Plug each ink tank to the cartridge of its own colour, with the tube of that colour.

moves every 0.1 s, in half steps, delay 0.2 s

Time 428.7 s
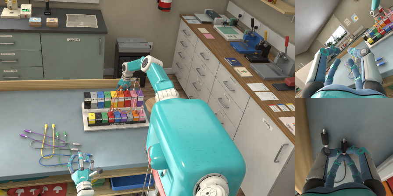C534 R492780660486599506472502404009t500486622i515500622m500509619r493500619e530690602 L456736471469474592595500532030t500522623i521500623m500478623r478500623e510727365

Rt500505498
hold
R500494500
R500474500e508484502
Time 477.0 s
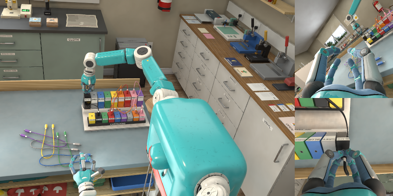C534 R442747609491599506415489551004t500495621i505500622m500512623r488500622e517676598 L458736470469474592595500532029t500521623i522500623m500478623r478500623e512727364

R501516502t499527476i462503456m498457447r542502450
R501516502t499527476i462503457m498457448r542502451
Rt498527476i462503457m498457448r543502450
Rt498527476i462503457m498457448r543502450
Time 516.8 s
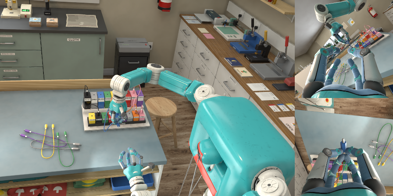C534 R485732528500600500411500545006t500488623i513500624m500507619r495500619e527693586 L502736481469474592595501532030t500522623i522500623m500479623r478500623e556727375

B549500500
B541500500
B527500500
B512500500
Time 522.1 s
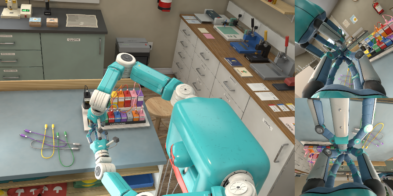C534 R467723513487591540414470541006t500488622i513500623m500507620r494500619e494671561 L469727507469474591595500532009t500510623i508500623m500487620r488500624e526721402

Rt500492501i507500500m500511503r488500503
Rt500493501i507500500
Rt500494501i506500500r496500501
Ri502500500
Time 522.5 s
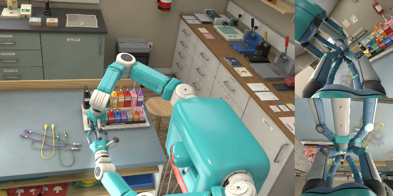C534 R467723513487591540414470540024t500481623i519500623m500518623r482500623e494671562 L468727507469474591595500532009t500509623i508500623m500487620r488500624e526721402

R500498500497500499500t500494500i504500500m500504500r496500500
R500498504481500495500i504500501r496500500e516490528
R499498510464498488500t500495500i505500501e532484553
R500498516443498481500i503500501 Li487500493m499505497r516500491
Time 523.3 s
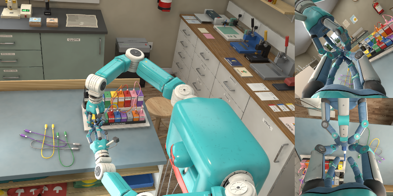C534 R466724516505599486411510544035t500474623i524500623m500523623r477500623e507672581 L469727507469474591595500532009t500510623i508500623m500487620r488500624e526721402

R498502513422498473500t500501500
R498504505422500475500
R502506499422500475500
R503506494425500474500e506584506
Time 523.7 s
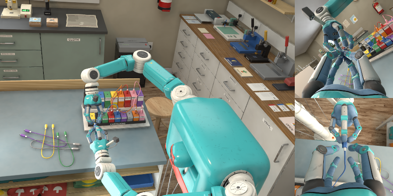C534 R466725517523572435417549526033t500476623i524500623m500523623r477500623e515681590 L469727507469474591595500532009t500510623i508500623m500487620r488500624e526721402

R504508491431498475500e506606499 Li489501494m499503499r515501492
R506508487449500483500e506594494 Li489501494m499503499r515501492
R510506481469500490500t500504500i496500500m500496500r504500500e505566493 Li489501494m499504499r515501492
R508500486485500495500t500505500i495500500m500495500r505500500e504534495 Li489501494m499504498r515501492
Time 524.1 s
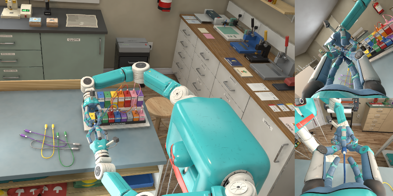C534 R466726515531528409427568496033t500477623i524500623m500523623r477500623e516700591 L468727507469474591595500532009t500510623i508500623m500487620r488500624e526721402

R506500494t500505500i495500500m500495500 Li489501494m499504498r515501492
Rt500505500i494500500m500495500r505500500 Li489501494m499504498r515501492
Rt500505500i494500500m500495500r505500500 Li489501494m498503498r515501492
Rt500505500i494500500m500495500r505500500 Li489501494m498503498r515501492
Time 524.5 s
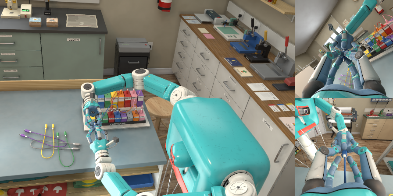C534 R467726513532522408429569492021t500483623i517500624m500517623r483500623e517704590 L469727507469474591595500532009t500510623i508500623m500487620r488500624e526720402

Rt500505500i494500500m500495500r505500500 Li489501494m498503498r515501491
Rt500505500i494500500m500495500r505500500 Li489501495m498504499r515501492
Rt500505500i494500500m500499500r505500500 Li489501495m498504499r515501492
Rt500505500i499500499r506500500 Li489501494m498504499r515501492
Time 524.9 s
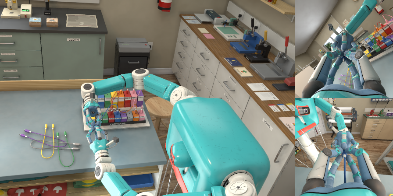C534 R467726513532522408428569492012t500489623i512500624m500514624r487500623e517704590 L469727507469474591595500532009t500510623i509500623m500487620r488500623e526720402

Rt500502499i494500497m500494498r504500498 Li489501494m498504498r515501492
Rt500506496i487500493m500487494r510500494 Lt499493497i489501494m498504498r515501492
Rt500507495i484500492m500484492r512500492 Li489501494m498504498r515501492
Ri486500492m500486492 Li489501494m498504498r515501492
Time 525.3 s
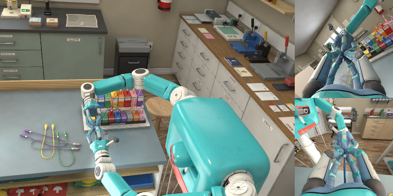C534 R467726513532522408428569492009t500491623i511500624m500513624r489500624e517704590 L469727507469474591595500532009t500510623i508500623m500487620r488500624e526721402

Lt499493496i490501494m498503498r515501492
Rm500486493 Lt499493496i490502494m498503498r515501492
Lt499493496i490502494m498503498r515502492
Lt499493496i490502494m498504498r515502491
Lt499493496i490502494m498504498r515502491
Lt499493496i490502494m498503498r515502491
Li490502494m498503498r515502492
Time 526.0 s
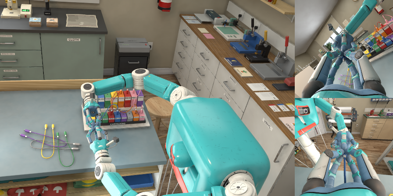C534 R467726513532522408428569492008t500491623i511500624m500512624r489500623e517704590 L469727507469474591595500532009t500510623i509500623m500487620r488500623e526720402

Li490502494m498503498r515502492
Li490502495m498503499r515502492
Li490502495m498503499r515502492
Li490502495m498504499r515502492
Li490502494m498504498r515502492
Li490502494m498504498r515502492
Rt500513492i477501486m500477485r520501487 Lt500496498i495501497m499502499r508501496
R501498502499498503500t500521485i467501473m500466473r531501475 L500498500499498503500t500499500i500500501m500499500r501500500
R498492513t500524481i463501467m500463467r535501469e502508499 Lt500501500i501500500m500498500r499500500
R493482532503500501500i463501467m500462466r534501469e505510502 Lt500503500i503500500m500497500r498500500
R487474558508500502500i464501467r534501469e507504505 Lt500503499i503500499m500496500r496500499
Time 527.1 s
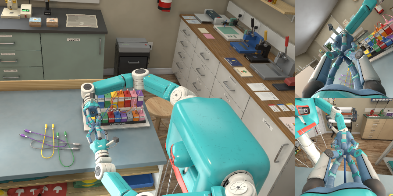C534 R467726513532522408428569491006t500493622i510500623m500512623r490500622e517705590 L468727507468474591594501533011t500511624i510500624m500487620r487500624e527721402

R482470586516500505500t500521483i465501467m500462465r534501469e506494506 Lt500509500i511500500m500491502r492500500
R483476608527500508500i465501467r534501469 L507500489t500509500m500491502
R491488618539502512500t500523482i463501465m500460462r535501467 L514506469i508500500m500494502
R496494619547502515500t500525478i460501459m500458456r538501461 L523514439m500499502
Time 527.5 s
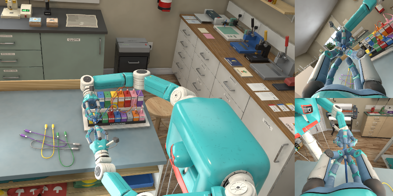C534 R463721531531534411426567500005t500494621i509500623m500513623r491500622e518703591 L469727506468474591594501533026t500519623i518500623m500479621r481500623e527721401

R498496618547502515500t500528474i459501452m500456449r540501454 L531520413m500501501
R498498618547504515500t500529473i458501450m500455446r541501452e516442516 L536526401
R498500618547504515500i458501450r541501452e518444511 L534526407
R499500620547504515500t500528474i458501451m500455447r541501452 L530518423
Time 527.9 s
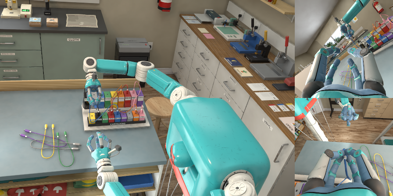C534 R462722554525562425420557520005t500494621i508500622m500513623r491500622e522690596 L473731492468474591594501533031t500522623i521500623m500478623r479500624e530726382

R498500618547504515500t500526478i460502457m500457454r539502458 L522512446
R496502619548504516500t500525479i460502458m500457455r539502459 L514508469
R497504617547504515500t500525478i460502457m500456452r539502458
R497516617545504514500t500528474i458502450m500455445r541502451 L502498499
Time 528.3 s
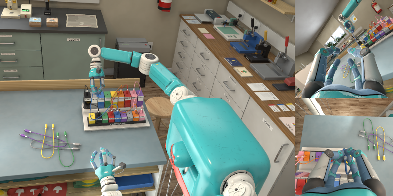C534 R461723581514586451416537540005t500494621i508500622m500513623r491500622e526682598 L479736477468474591594501533030t500522623i522500623m500478623r479500624e534727370

R497530612542502513500t500526478i460502457m500456452r539502458
R495542604539500512500t500525479i460502458m500457453r539502459 L500496500
R495546588533500509500t500525478i460502457m500456451r539502458
R496542569526500506500t500528474i458502450m500455444r541502451
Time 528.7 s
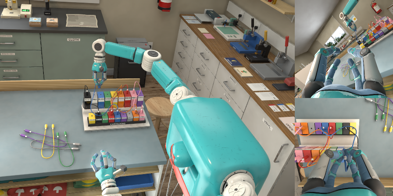C534 R460729607504598482414513550005t500494621i508500622m500513623r491500622e528680599 L479736476468474591594501533030t500522623i522500623m500478623r479500624e534727370

R496530550519500505500i459500454m500457453r540500456
R498516529511500503500t500524480i463500464m500460463r536500466
R502506512t500521483i465500468m500462467r534500470
hold
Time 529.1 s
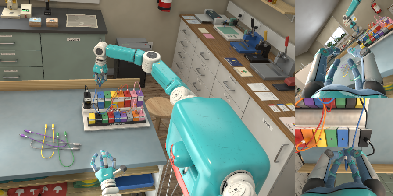C534 R459737621500600499414500551005t500494621i508500622m500513623r491500622e528683599 L479736476468474591594501533030t500522623i522500623m500478623r479500624e534727370

hold
hold
hold
R508508482503500505500
R514520464504500511500
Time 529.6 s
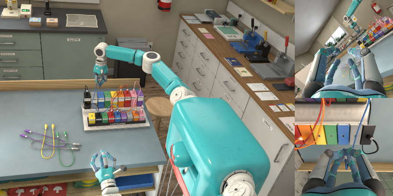C534 R459738622500600500414500551005t500494621i509500622m500513623r491500622e528683599 L479736476468474591594501533030t500522623i522500623m500478623r479500624e534727370

R519526461503500510500
R516530468501500506500
R507524484
R500512500
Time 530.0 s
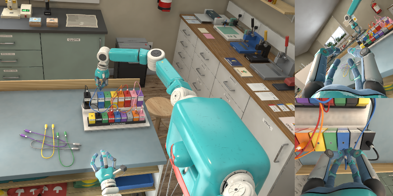C534 R461743615494600503414493551005t500494621i509500622m500513623r491500622e536678602 L479736476468474591594501533030t500522623i522500623m500478623r479500624e534727370

R498506505
R500506504
R501510502
R501514502499500498500t500524479i462500462m500459461r537500464
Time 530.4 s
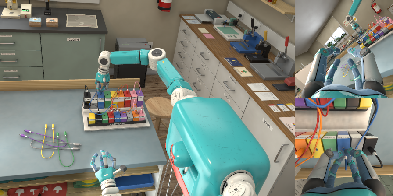C534 R461746615493600502414493551005t500494621i509500622m500513623r491500622e536679602 L479736476468474591594501533030t500522623i522500623m500478623r479500624e534727370

R501514502t500527476i460500456m500457455r539500458
Rt500529471i458500449m500455448r541500451
Rt500529472i458500450r541500452
hold
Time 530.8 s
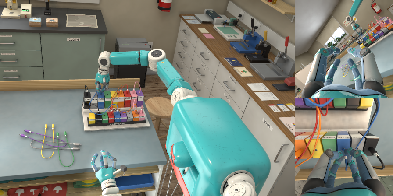C534 R461747615493600502414493551005t500495620i508500622m500513623r491500622e535680602 L479736476468474591594501533030t500522623i522500623m500478623r479500624e534727370

R502512499
R503520501501500497500
R503528501500500496500
R504534502499500494500
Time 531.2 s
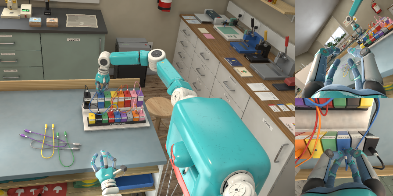C534 R461747615494600503415493551004t500495620i508500622m500513623r491500622e535680602 L479736476468474591594501533030t500522623i522500623m500478623r479500624e534727370

R504538502
hold
hold
R503534505
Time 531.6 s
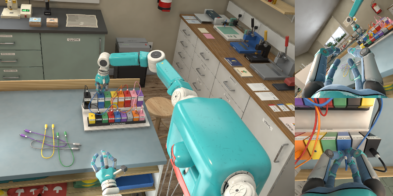C534 R461748615494600503415494552004t500495620i508500622m500513623r491500622e534682602 L480736475468474591594501533030t500522623i522500623m500478623r479500624e534727370

hold
R502532503
R502524503
R501514502499500498500
R500504500500500500500
R500494500501500502500 L499498503
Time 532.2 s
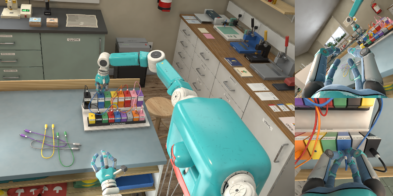C534 R461748615494600503415494552004t500495620i508500622m500513623r491500622e535681602 L479736476468474591594501533030t500522623i522500623m500478623r479500624e534727370

R500492500
Rt500527475i459500454m500456453r540500456
Ri459500453m500456452r540500455
Rt500528473i458500450m500455449r541500452
Ri459500451r540500453
R500494500t500521482i465500466m500461464r534500467
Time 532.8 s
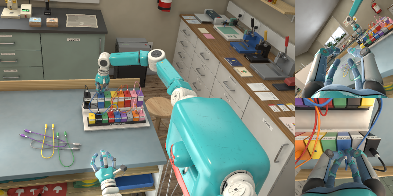C534 R461748615494600503415493552005t500495620i508500622m500513623r491500622e535680602 L479736476468474591594501533030t500522623i522500623m500478623r479500624e534727370

R500496500t500505496i485500489m500481488r515500490
Rt500488503i508500500m500504499r492500501
Rt500486503i511500501m500507500r489500502
Rt500485503i512500501m500507499r489500501
Rt500494501i508500501m500505500
Rt500499500i502500500m500502500r498500500
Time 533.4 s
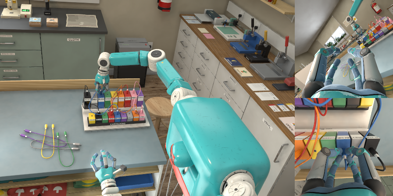C534 R461748614493600503415493552023t500481623i518500623m500518623r482500623e535680602 L479736476468474591594501533030t500522623i522500623m500478623r479500624e534727370

R502496499t500497499i504500500m500505500r496500500
R502482499t500495500i505500500m500506501r494500500
R503460501r495500500
R503434501504500500500
